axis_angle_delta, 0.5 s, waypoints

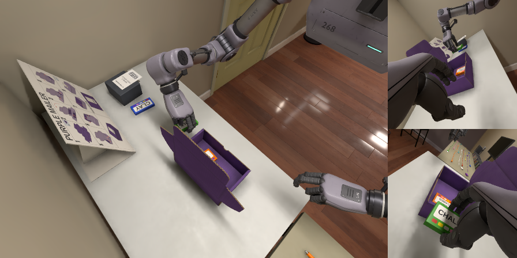R 433 -257 120, 2 9 -100, 16 98 10, 48, tips 15 15 124, 23 78 125, 5 78 125, -12 43 56, -28 40 51. L 344 182 167, 10 -33 -94, -28 90 -34, 52, tips 14 -13 124, 24 -80 126, 5 -81 125, -11 -40 66, -27 -38 59. Base. Camera 715 46 746, -39 -35 -85, -72 69 4

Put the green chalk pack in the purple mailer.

right position: 2.0 11.3 -0.7; rotation: 0.53 -0.12 -0.84 3.1; gripper: 3.3; thumb: 0.0 0.9 -0.1; index: 0.0 -0.5 0.0; middle: 0.0 -0.4 -0.1; ring: 0.0 0.0 0.0; little: 0.0 0.0 0.0
left position: 0.0 0.0 0.0; rotation: -1.00 -0.06 0.06 0.1; thumb: 0.0 0.0 0.0; index: 0.0 0.0 0.0; middle: 0.0 0.0 0.0; ring: 0.0 0.0 0.0; little: 0.0 0.0 0.0
base: 0.0 0.0 0.0
